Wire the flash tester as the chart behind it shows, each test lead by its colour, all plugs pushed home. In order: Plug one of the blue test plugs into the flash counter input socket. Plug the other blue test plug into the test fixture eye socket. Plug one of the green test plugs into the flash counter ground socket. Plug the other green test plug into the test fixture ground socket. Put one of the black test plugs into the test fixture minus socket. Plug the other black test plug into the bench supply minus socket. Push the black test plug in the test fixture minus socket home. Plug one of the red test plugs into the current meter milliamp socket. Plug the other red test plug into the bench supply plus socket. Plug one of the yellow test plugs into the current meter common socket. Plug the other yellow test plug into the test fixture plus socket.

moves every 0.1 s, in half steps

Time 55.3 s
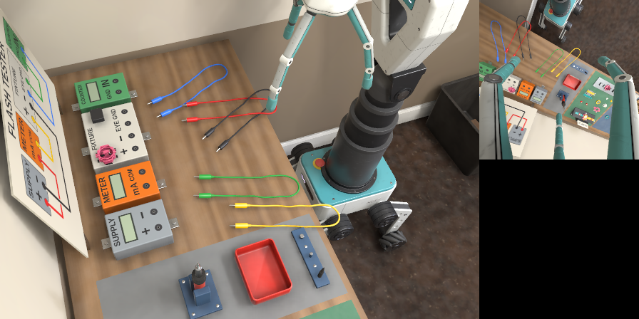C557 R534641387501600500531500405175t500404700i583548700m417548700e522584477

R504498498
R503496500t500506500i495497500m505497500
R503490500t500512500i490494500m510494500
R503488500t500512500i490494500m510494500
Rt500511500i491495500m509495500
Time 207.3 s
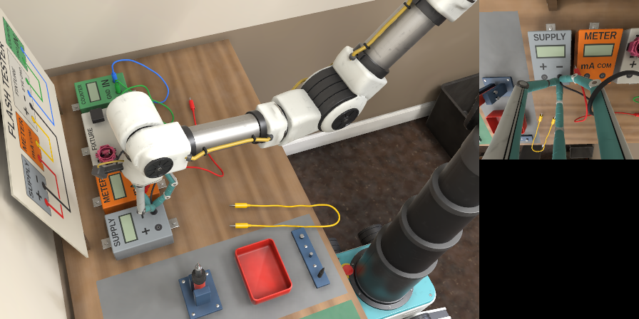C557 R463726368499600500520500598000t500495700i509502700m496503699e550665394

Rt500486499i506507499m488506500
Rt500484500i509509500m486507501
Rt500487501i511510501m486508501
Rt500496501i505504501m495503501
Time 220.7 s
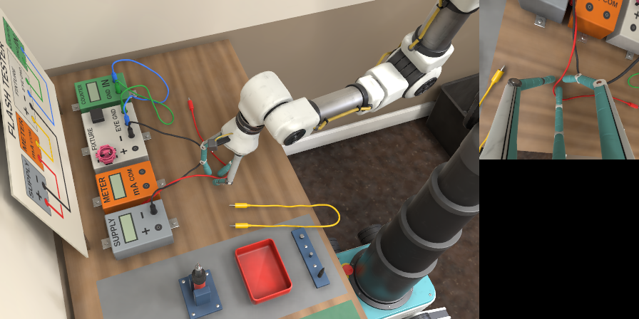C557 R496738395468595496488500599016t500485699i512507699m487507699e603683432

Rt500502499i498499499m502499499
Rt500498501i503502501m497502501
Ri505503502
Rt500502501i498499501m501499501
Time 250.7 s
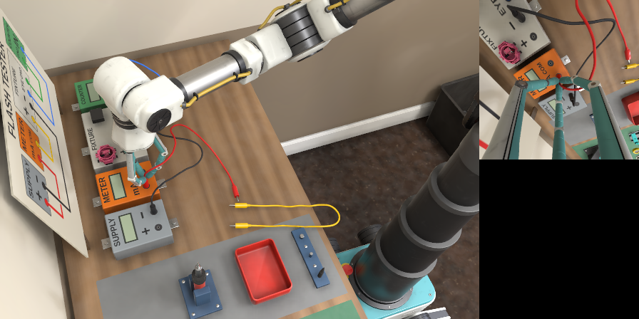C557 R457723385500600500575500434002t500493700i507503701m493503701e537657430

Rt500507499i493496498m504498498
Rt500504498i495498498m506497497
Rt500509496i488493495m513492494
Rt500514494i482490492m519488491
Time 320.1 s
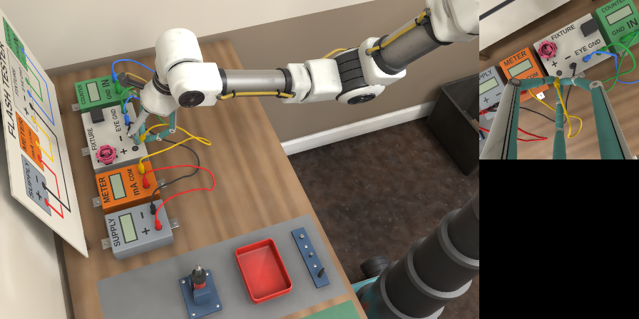C557 R453723411468595504556515582005t500485699i504504698m496504698e568673417

R477484498537458458500
R477486498532458457500
R477490498527462458500
R480490500522466461500
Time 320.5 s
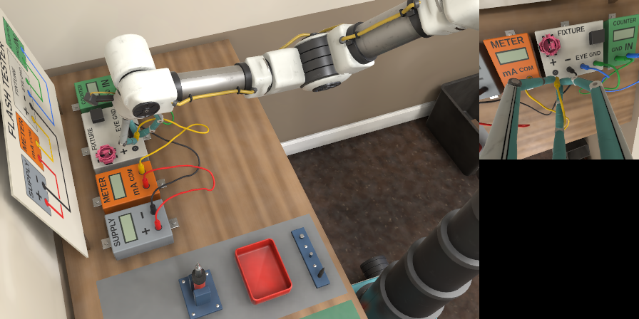C557 R450722412492598518533485593005t500485699i504504698m496504698e548663415

R484492498517472468500
R488494499512476474500
R494494498508486483500
hold
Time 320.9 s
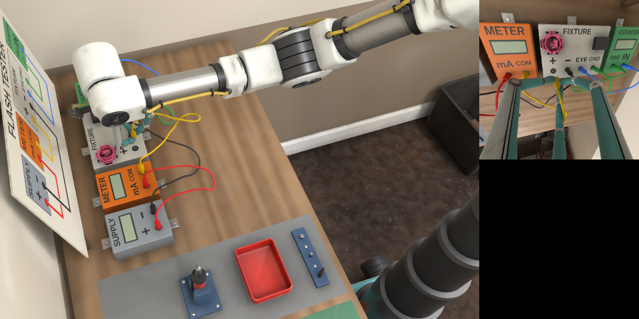C557 R448721412505597525517474595005t500485699i504504698m496504698e536655410

hold
hold
hold
hold
hold
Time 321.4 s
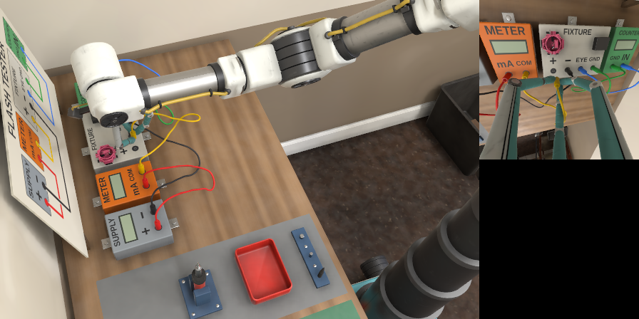C557 R448721412505597525517474595005t500485699i504504698m496504698e536655410

hold
R498510503483500500500
R495522506468498499500
R497528508471500498500
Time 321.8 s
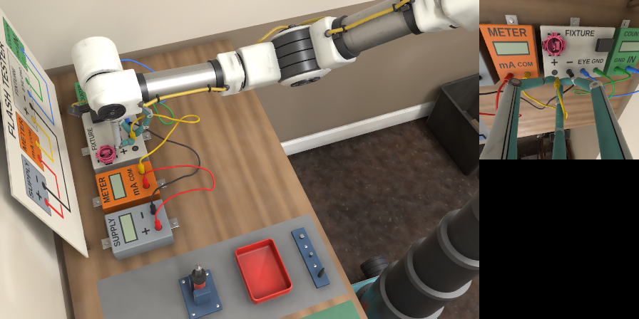C557 R448723412505598517517483597005t500485699i504504698m496504698e535654411

R500524503
R503516500
R502510497
R504506498
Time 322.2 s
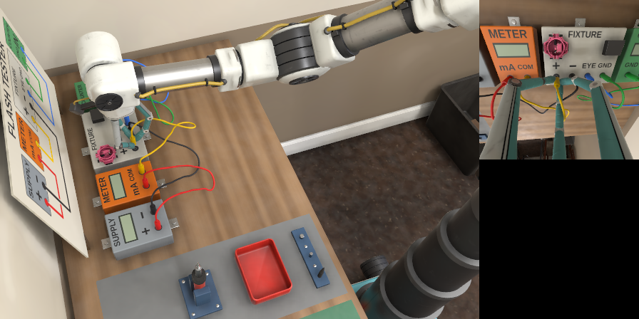C557 R447727412506599510517489598005t500485699i504504698m496504698e535654411

R504504498
R503502500
R503502500
hold
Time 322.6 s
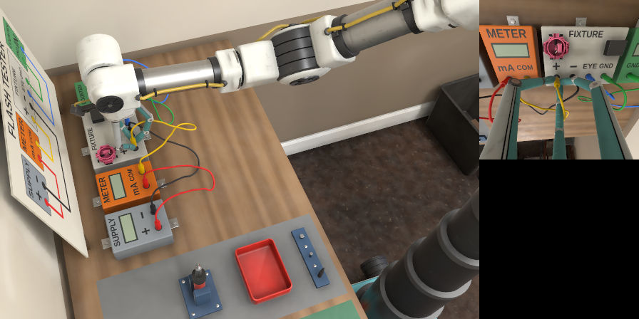C557 R447728412506599510517489598005t500485699i504504698m496504698e535654411

hold
hold
hold
R503506500t500523491i475484486m527483485
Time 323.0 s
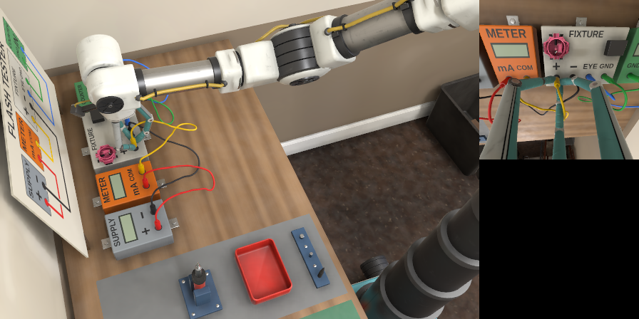C557 R447729412506599510517489598005t500485699i504504698m496504698e535654411

R503512500t500526490i472482484m530481483
R504516498i471482484
R506516499t500525490
R506514499m530481483e498496503
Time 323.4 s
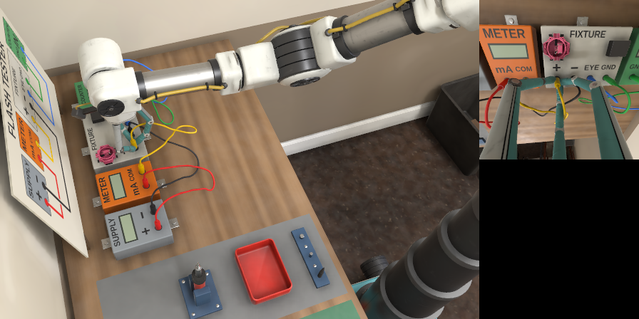C557 R447731412505599510517489598004t500486698i504504698m496504698e535655410

R506516499t500525490
R506518499
R506518499
hold
